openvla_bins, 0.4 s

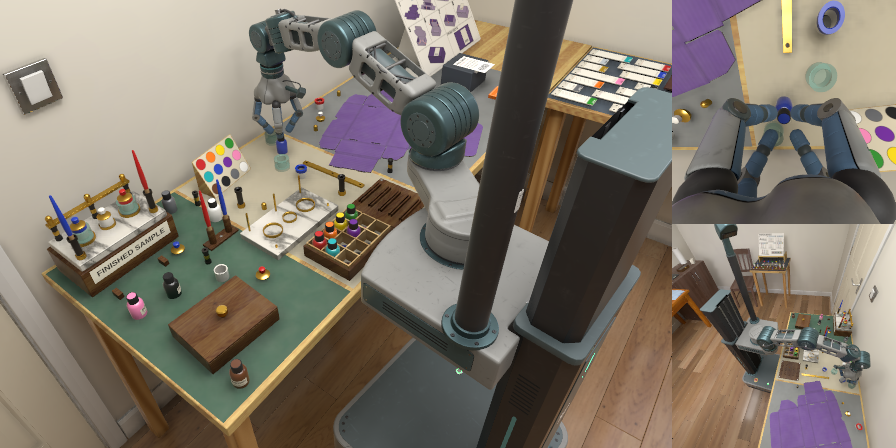R -159 -270 1440, 4 75 67, -99 10 -6, 31, tips 0 -25 158, 25 0 158, 0 25 157, -25 0 157. Base. Camera 1595, -3 -74 -67

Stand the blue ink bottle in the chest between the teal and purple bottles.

129 132 131 128 128 128 50 128 128 128 128 128 128 128 128 128 128 128 128 128 128 128
